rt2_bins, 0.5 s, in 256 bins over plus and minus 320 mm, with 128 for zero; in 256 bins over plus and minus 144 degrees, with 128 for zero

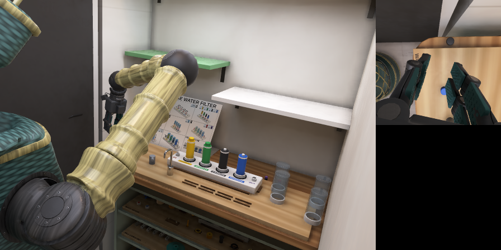R 766 203 975, 4 17 -98, 93 -38 -3, 38. Base. Camera -314 -626 1479, 87 36 -33, 41 -91 9

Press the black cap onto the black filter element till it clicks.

0 143 149 98 128 126 134 168 128 128 128
